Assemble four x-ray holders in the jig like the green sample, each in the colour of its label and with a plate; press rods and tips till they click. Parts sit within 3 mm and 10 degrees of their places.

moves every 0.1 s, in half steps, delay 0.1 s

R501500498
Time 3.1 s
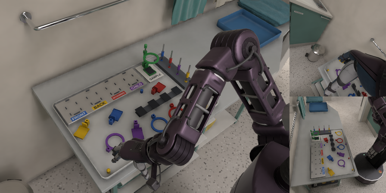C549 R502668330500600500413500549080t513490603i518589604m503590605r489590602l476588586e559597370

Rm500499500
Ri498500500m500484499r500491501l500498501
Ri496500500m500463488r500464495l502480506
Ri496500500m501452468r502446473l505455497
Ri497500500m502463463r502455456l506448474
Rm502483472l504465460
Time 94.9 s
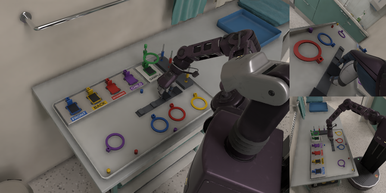C549 R539725446499600499421498439020t512516604i512562605m505537560r492534553l482533548e595639431

R395480511509500505500
R379482514511500506500
R376484514512500507500e426526514
R375482513512500510500e413520514
R376482514512500510500
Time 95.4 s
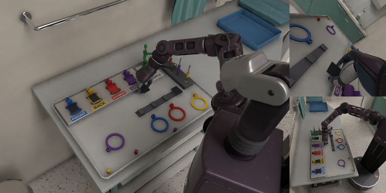C549 R511718450495600507421500439020t512516604i512562605m505537560r492534553l482533548e582646434

R383488512511500509500
R395496511509500508500
R421512507508500506500
R451528503
R479532501504500501500
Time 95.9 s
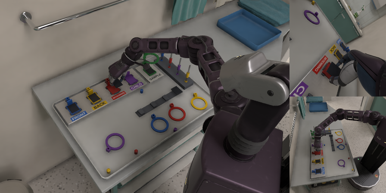C549 R482717454488598515421500438020t512516604i512562605m505537560r492534553l482533548e559651434

R496526499
R501514498
R501504498502500501500
hold
hold
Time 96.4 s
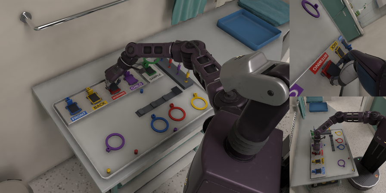C549 R480722454487598517421500438020t512516604i512562605m505537560r492534553l482533548e555655433

hold
hold
R503498497
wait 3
R500500497504500495500
R497502497508500491500
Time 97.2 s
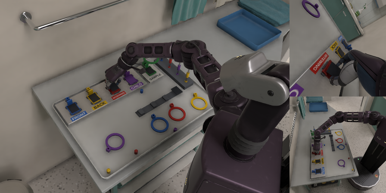C549 R480722454487598517421500438020t512516604i512562605m505537560r492534553l482533548e555655433

R497504497
R500504497
R501504498
hold
R499500494
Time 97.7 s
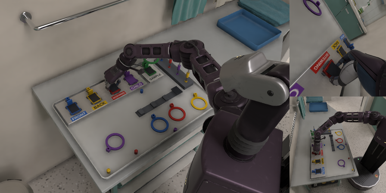C549 R480724454491597520422506438020t512516604i512562605m505537560r492534553l482533548e554654433

R499498492
R501498493499500502500
R503498497497500503500
R504502498494500508500
R503502500491500511500
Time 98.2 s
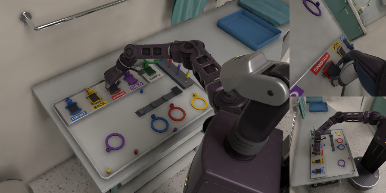C549 R479724454490598520422505438020t512516604i512562605m505537560r492534553l482533548e554655433

R503500500494500508500
R503500497497500503500
hold
R500498497
Rt500502500m500500499r500500499
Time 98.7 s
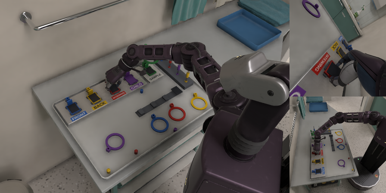C549 R480724454485598515421497438020t512516604i512562605m505537560r492534553l482533548e556656432

Rt500501500i500499500r500500499
Rt500499500i500501500m500500501r500500501
Rt500497500i500504500m500500501r500500501
Rt500497500
hold
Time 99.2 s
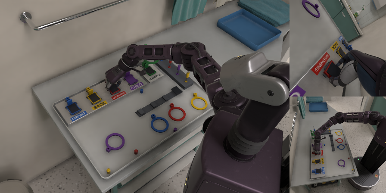C549 R480724454485598515421497438022t512515604i512563605m505536560r492534553l482533548e555656432

Rm500500501r500500501l500500501
Ri500501500
Rr500500502
Rm500500501l500500501
Rt501500500l501500501
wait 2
R501488498t500511500i500489500
R501476498t500503500i500497500m500500499r500500499
R507462498500504500500t500504500i500497500m500500501r499500500
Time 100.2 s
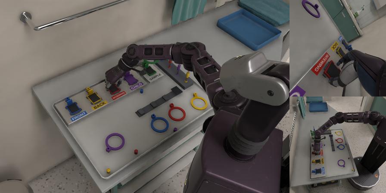C549 R480724454485598515421497438024t513514604i512565605m505536562r492534556l483533549e556656433

R517452501500508497500t500504500i500495500m500500501e528464510
R539452506499520494500t500504500i500496500m500500501
R562460510496534492500t500504500i500496500
R584466515492546494500i500498500
R597468518488552495500t500503499i500497499m500500498r500500498l500500499
